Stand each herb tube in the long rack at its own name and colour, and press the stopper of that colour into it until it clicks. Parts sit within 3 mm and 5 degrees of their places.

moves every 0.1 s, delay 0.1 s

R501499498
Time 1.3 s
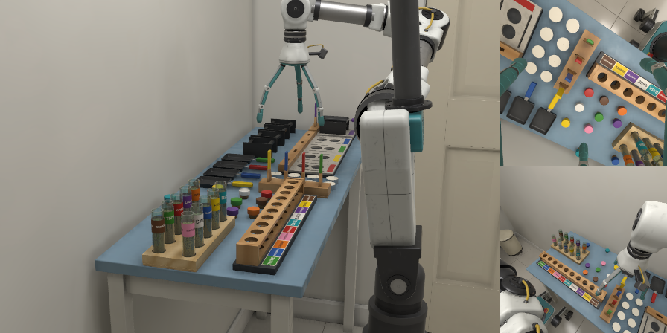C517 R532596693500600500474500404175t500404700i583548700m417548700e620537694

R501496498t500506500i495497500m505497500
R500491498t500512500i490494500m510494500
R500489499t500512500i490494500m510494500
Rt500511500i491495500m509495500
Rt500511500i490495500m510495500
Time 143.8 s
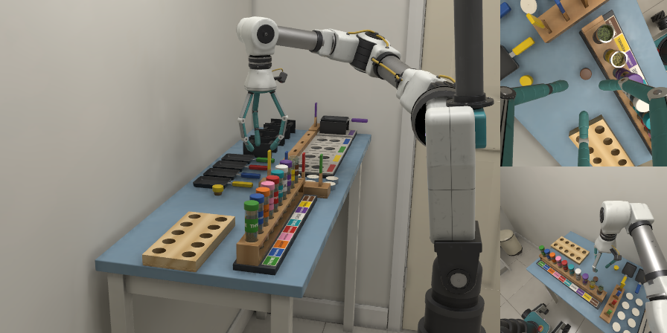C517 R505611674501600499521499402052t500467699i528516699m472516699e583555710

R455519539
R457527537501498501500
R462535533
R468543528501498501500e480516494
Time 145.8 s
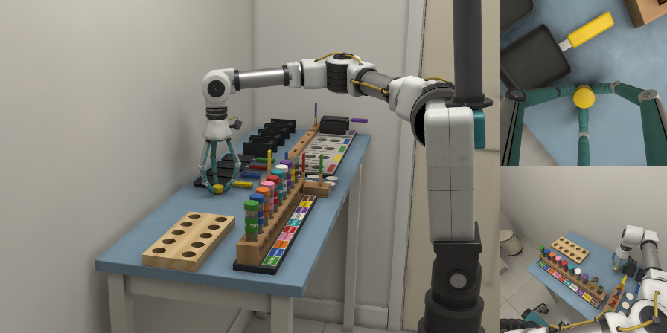C517 R479648696500600500526500404028t500481700i518510699m482510700e568568706

R502480498t500536483i456474475m545474475
R506461495t500539482i451471471m550471470
R511447492502501501500t500537483
R518440487t500536484i451471470m549469469
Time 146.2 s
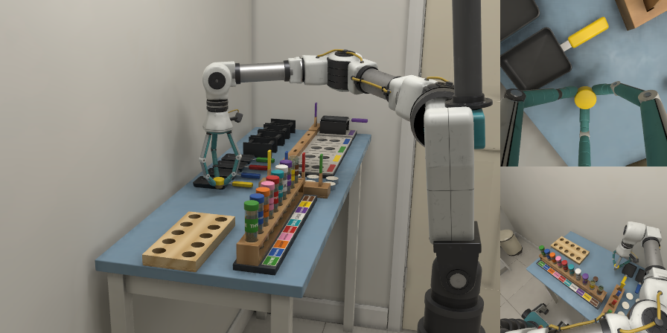C517 R481638695500600501526501403024t500484697i517510699m484511699e570564707

R526440483503502501500
R535446477503502500500
R543454473503503500500e529483508
R550464469503503500500e532488509
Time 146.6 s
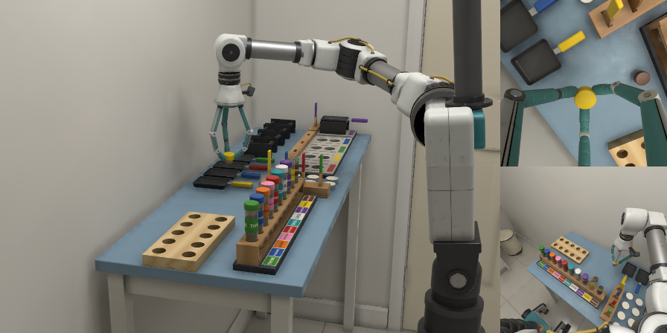C517 R491619689498600504523505403024t500484697i517510699m483511699e578557709

R554473466503503500500e534490509
R556482464e532498509
R557488464502503499500e530501508
R558493464502503499500t500535484i450472470e529505508
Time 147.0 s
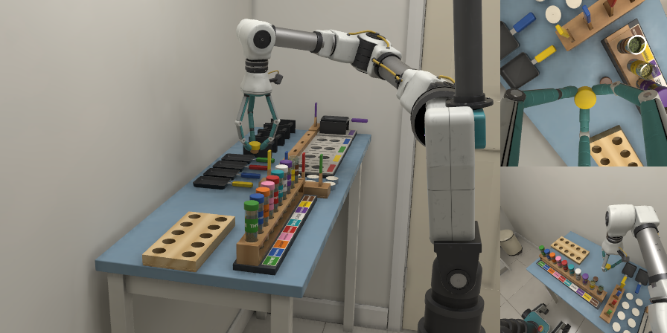C517 R510612678497600508520508402024t500484697i517510699m483511699e589555712

R556497465503503500500e526504506
R545502471503503500500e520505505
R532505479e513505503
R518505488501502499500e508503502
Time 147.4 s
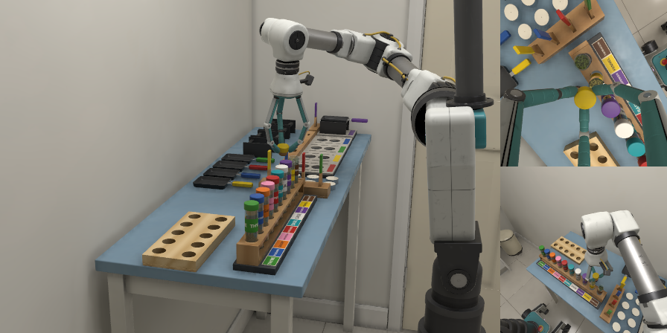C517 R526612668497599512517512402024t500484697i516511699m483511699e596556714

hold
hold
hold
hold
R500501499
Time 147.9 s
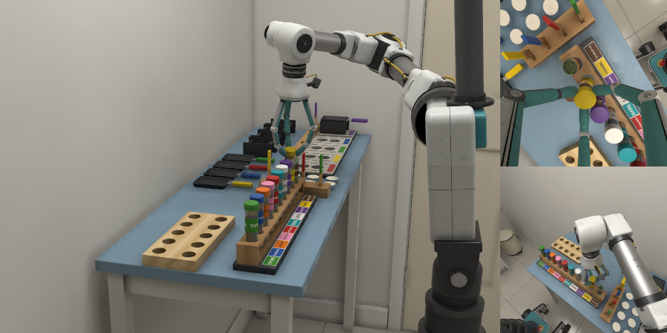C517 R528613667498599512516512402024t500484697i516511699m483511699e597556714

R500504499
R500507499
R501509499499500500500t500535485i450472470m550470468
R500509502493500499500
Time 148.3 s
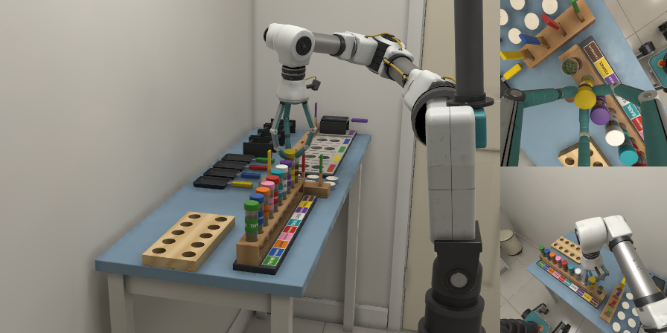C517 R528615667498599512516512402024t500484697i516511699m483511699e597557714

R500509504488500498500
R500510504489500499500
R501512501
R500511499498500500500
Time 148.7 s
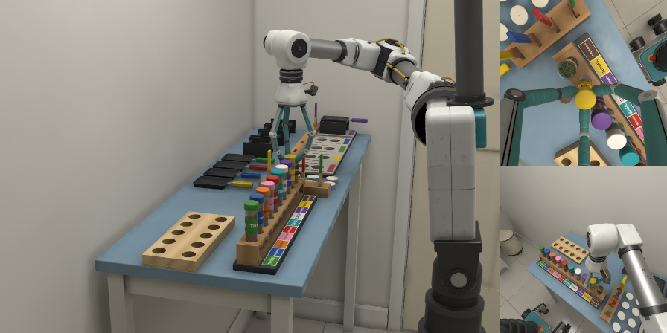C517 R528619668499600500516500401024t500484697i516510698m483511699e601561716

R501512498
R500511499i451474471m549471470
Rt500538483i452472472m548472472
hold
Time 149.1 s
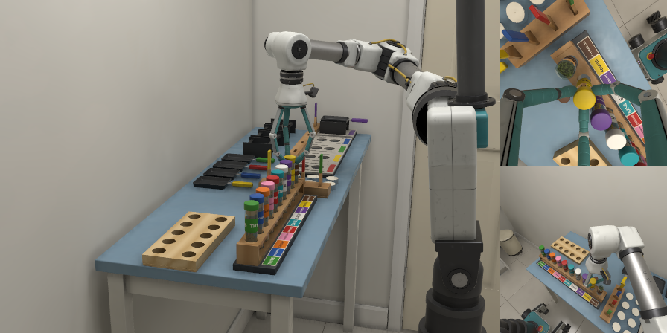C517 R528619667499600499516500401024t500483697i516509698m483510698e601561716

hold
R501505500t500520493i474485490m526485490
R501500500t500499500i499500500m500500501
R501499499i500501500m499500500
R501499499t500499500i501500500m499500500
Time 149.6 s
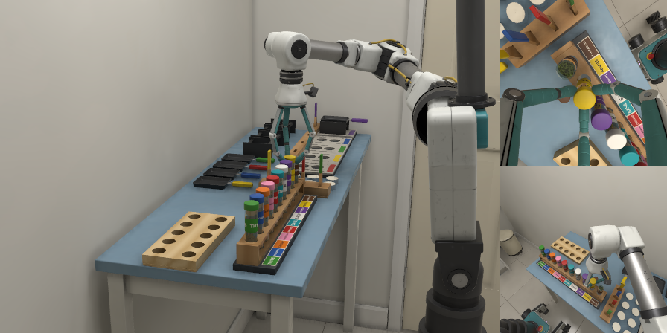C517 R528619668500600499516499401027t500482697i518510698m482511699e601561716

Rt500499500i501500500m499500500
R501497498t500498500i501501500m499500500
R501494498t500489501i508505500m492504500
R499488498500499500500t500489501m491505500
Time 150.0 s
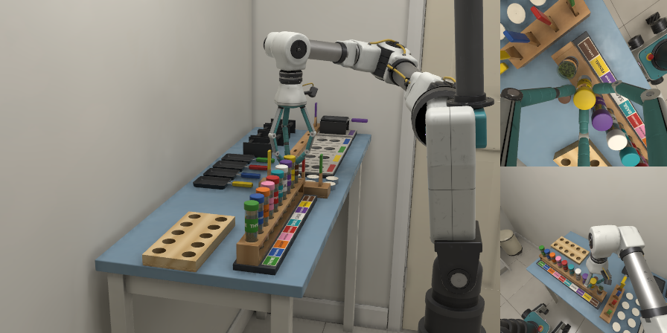C517 R528619668500600500516500401036t500477698i521512698m478513699e601561716

R495480498500496500500t500492501i507504501m494503500
R488475499500492500500t500497501
R477477500501486500500
R467483501500481500500e474489493
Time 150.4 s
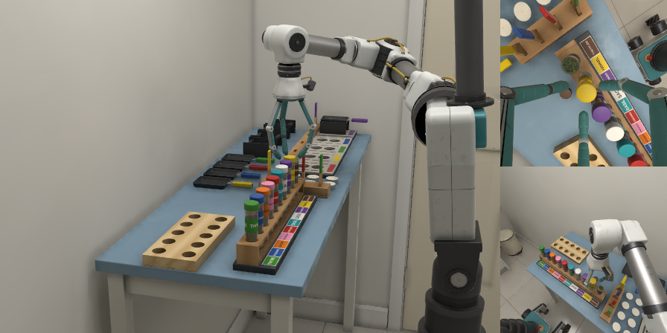C517 R525613668500600500522500402051t500468699i528516699m472516699e597558714

R464491500500477500500e474490493
R468500501500476500500
R477512500501476501500
R485525500501476501500
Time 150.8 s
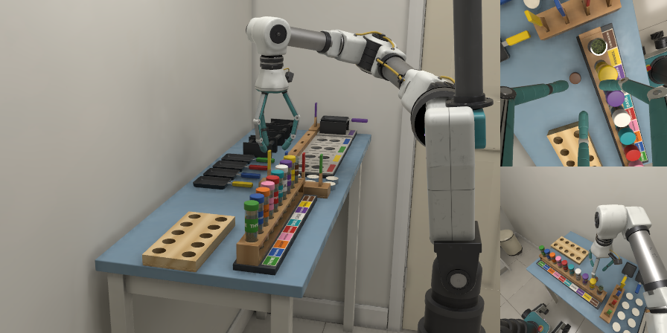C517 R514610668501600500547499412051t500468699i528516699m472516699e588555712

R491536500500476501500
R495543500500476501500
R498546499500476500500
R499547499500476500500
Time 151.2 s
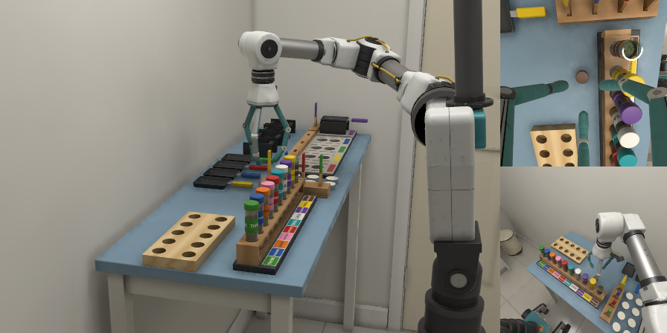C517 R510623669500600500570500429051t500468699i528516699m472516699e587561713

R499545498500476500500e502515503
R500540498500476501500e502512502
R500530499500476501500
R501520499500478501500
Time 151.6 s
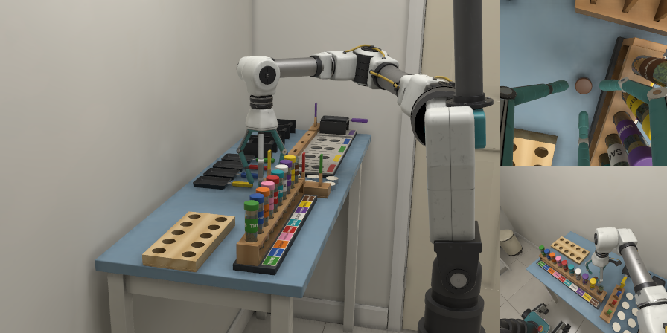C517 R510638669500600500587500452051t500468699i528516699m472516699e586565713

R501511499500485500500
R501504498500492500500
R501500498
hold
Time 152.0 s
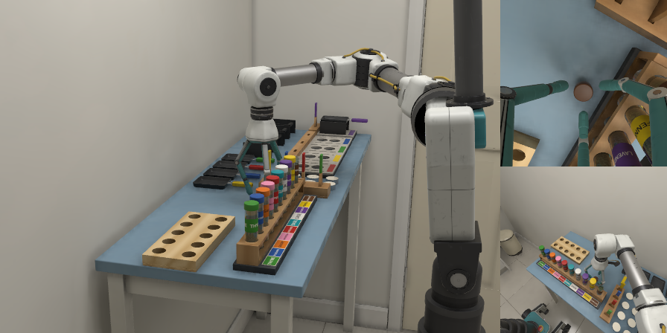C517 R510643669500600500595500467051t500468699i528516699m472516699e586566713

hold
R501510499t500503500i498499500m502499500
R500519498t500508500i493496500m506496500
R500519498t500512500i490494500m510495500
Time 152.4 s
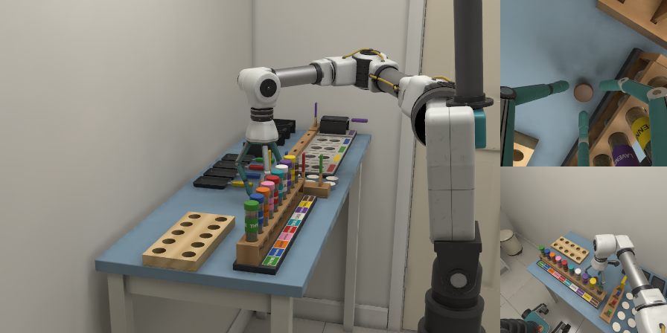C517 R510645669500600500595500467045t500472699i525515699m475514699e586567713

Rt500512500i490494500m509495500
R501502499t500505500i496498500m508496500
Rm499500500
R501497499t500515494i481489492m518490493
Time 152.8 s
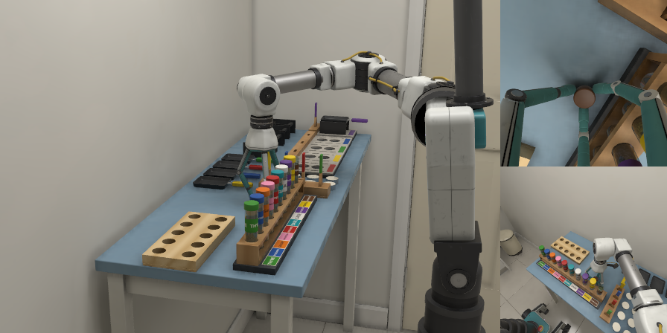C517 R510648669500600500595500467029t500480700i519511700m482511700e586568713

R500494499t500528489i466480484m533481485
R500488498t500529488i464478482m536479483
R501482498i463477482m536479482
R501475499t500528489i462477481m537478482
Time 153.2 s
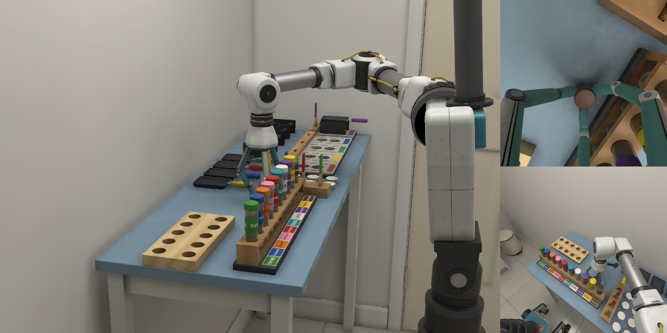C517 R510645668500600500595500467025t500484698i517511699m483510699e586567713

R501469499i461476480m538478481
R501466499t500529488i460476479m539477480
R501464499t500530487i459475478m540477479
R503464499t500531487m541477478e504488500
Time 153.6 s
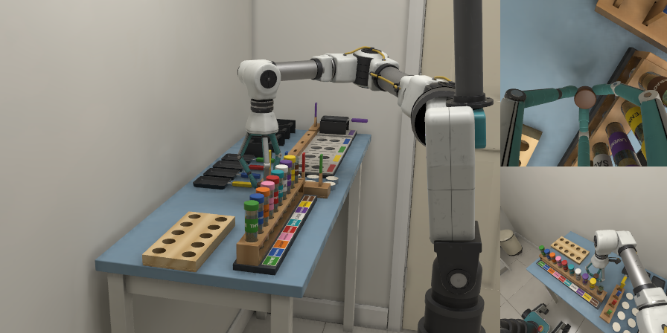C517 R510635669500600500595500467024t500484698i517511699m483510699e587564713

R504464500500501500500i458474477m542476478e504486500
R505464501500507500500t500532487i457473476m543475477e506489500
R507464501500515500500t500532486i456473475m543475476e507490500
R510466502501520501500t500533486i455472474m544474475
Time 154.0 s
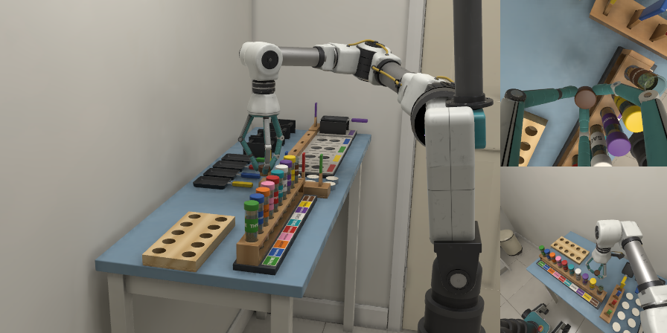C517 R511623669500600500592500461024t500484698i517511699m483511699e588560713

R512467503502523501500t500534485i454472473m545474474
R517469504502523501500i453471472m546473473
R520471506502524502500t500535485i452471472m547473473
R524476508502524502500t500536484i451470471m548473472
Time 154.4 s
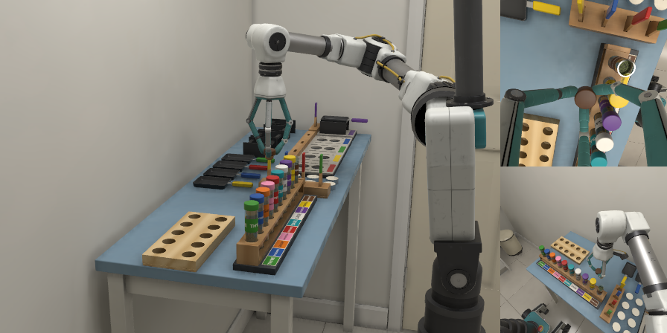C517 R516612671498600502578503437024t500484698i517511699m483510698e593557713

R527480509502524502500i451470470m549472471
R529486510502523502500
R529492510502523501500
R526499508503523501500
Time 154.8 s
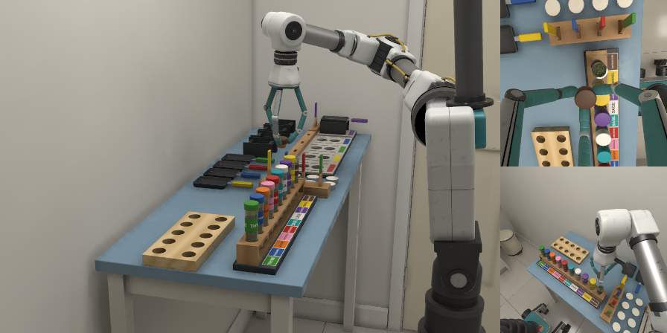C517 R525607675496600505557506418024t500484698i517511699m484510698e601558715

R521505506503524501500
R514511503503524501500
R510514501503524500500
R505513500503523500500e504502501
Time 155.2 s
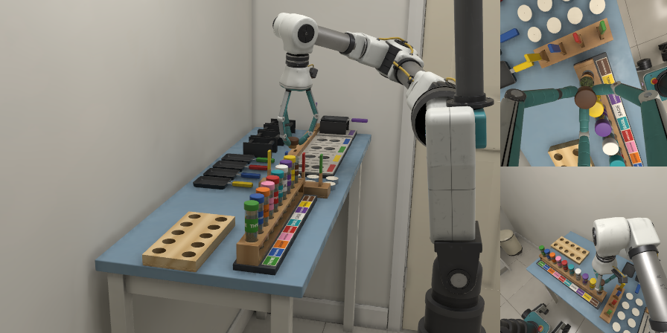C517 R531610678497600509531510406024t500484698i517511699m484510698e606560716

R502510499503522500500e501498500
R501505498502516501500e502498500
Re501502500
hold
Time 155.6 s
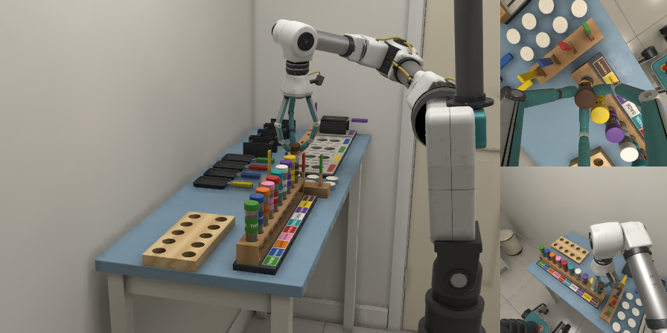C517 R532613678499599512511512401024t500484698i517511699m484510698e605560716

hold
hold
Ri450470469m549473470
R500499499
R500502500
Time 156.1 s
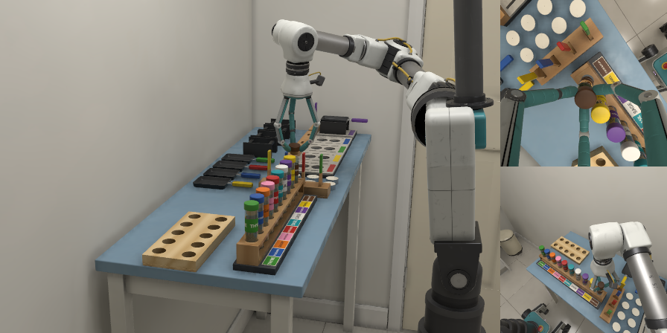C517 R532613678499599512511512401024t500484698i517511699m484511698e605560716

R500505500
R501508499
R501509500497500500500
R500509503490500499500
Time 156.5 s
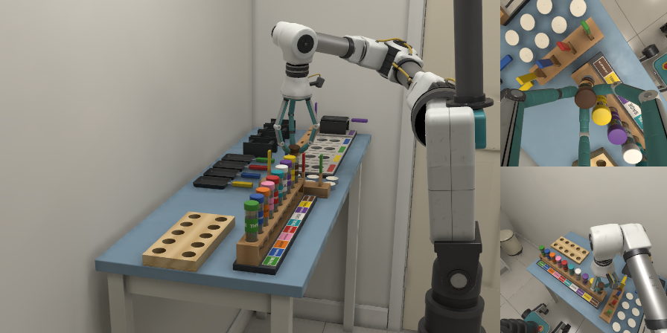C517 R531616678499599511511511401024t500484698i517511699m484511698e606561716

R500509504488500499500
R500511503491500499500
R501512500
R501511498t500535485i450471470
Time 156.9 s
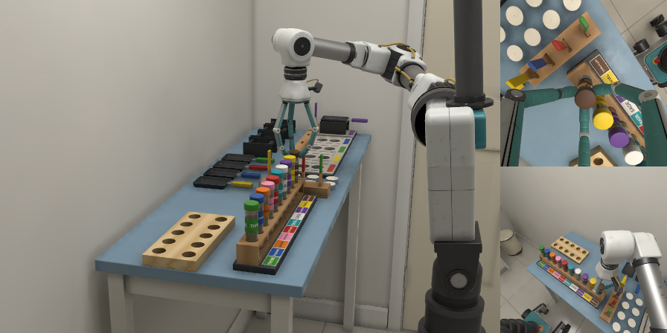C517 R531619679500600500511500401024t500484698i517510698m484511698e609564717

R500512499
Rt500538482i451471471m546472473
hold
hold
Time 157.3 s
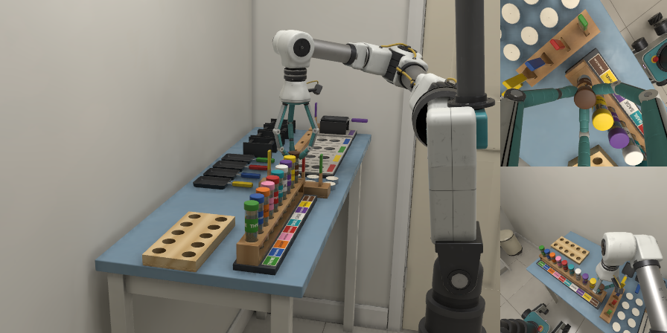C517 R531619679500600500511500401024t500484697i517510698m484510697e609564717

R501504499t500520493i473485489m525485490
R501499499t500500501i500500501m500500501
R501498499t500499500i501500500
Rt500499500i501500500m499500500
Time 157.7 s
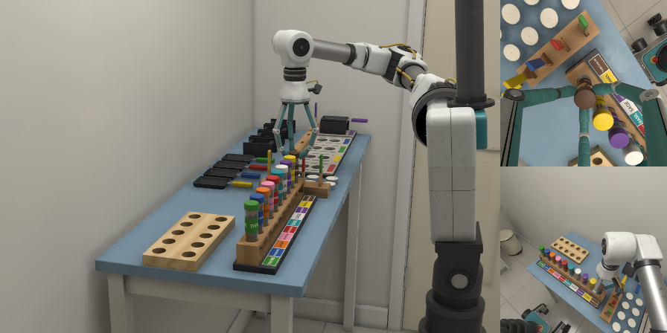C517 R531619679500600500511500401028t500482698i519511699m482511699e609565717

Rt500498499i501500499m499500499
R501497498t500498500i501501500m499501499
R501490498t500489501i507504500m492505500
R501479498t500489502i508505501m491505501
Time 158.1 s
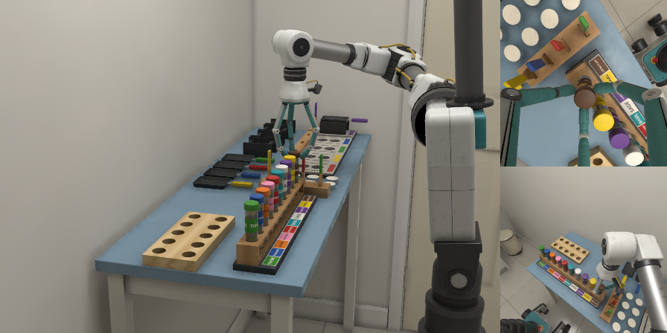C517 R531618679500600500511500401036t500477698i522513699m479513698e609564717

R501463498i506503501
R501450498t500497501m497501501e494483497
R500443498
R501443498t500499500i500501500
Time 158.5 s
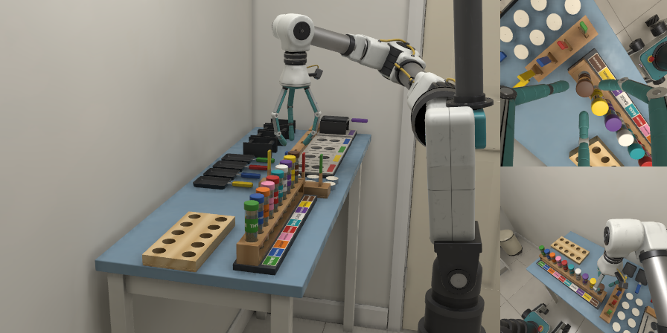C517 R531604679500600500511500401051t500468700i528516700m472516699e607559716

R501453498t500499500
R501466499
R501480499
hold
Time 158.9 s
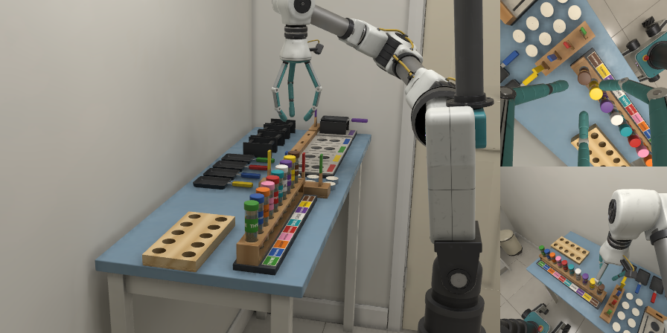C517 R531591679500600500511500401052t500468700i528516700m472516699e604554715

hold
hold
hold
hold
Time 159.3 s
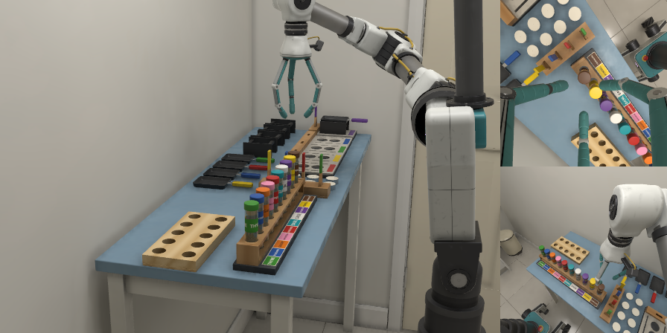C517 R532590679500600500511500401052t500468700i528516700m472516699e603554715

hold
hold
hold
hold
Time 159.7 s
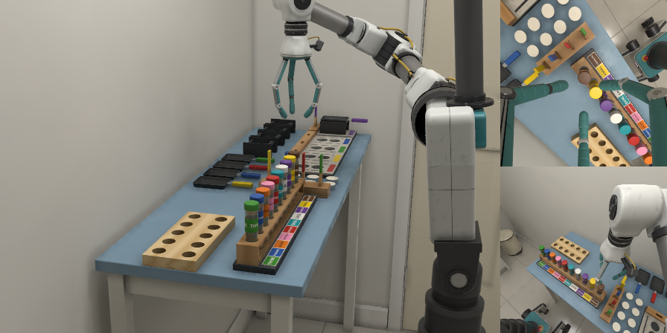C517 R532590679500600500511500401052t500468700i528516700m472516699e603554715

hold
hold
hold
hold
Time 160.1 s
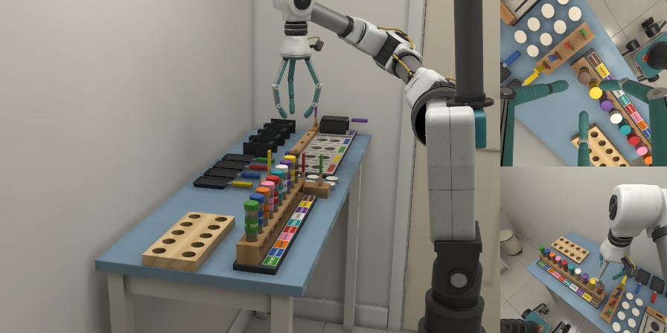C517 R532590679500600500511500401052t500468700i528516700m472516699e603554715

done
